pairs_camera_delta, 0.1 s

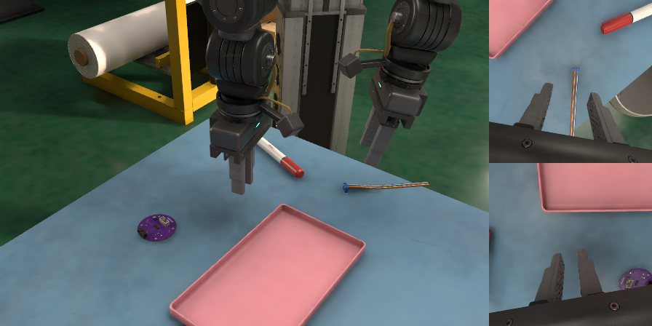R -3 28 803, 1 81 58, -43 53 -73, 18. L 200 -23 819, -21 81 55, 6 -55 83, 46. Camera 548, 0 -81 -58

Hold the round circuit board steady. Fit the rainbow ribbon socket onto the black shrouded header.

R: position x=-54 y=+8 z=-13 rotation rx=+0.0 ry=+8.5 rz=+6.1 | L: position x=-17 y=+16 z=+18 rotation rx=+1.5 ry=-8.1 rz=-3.3
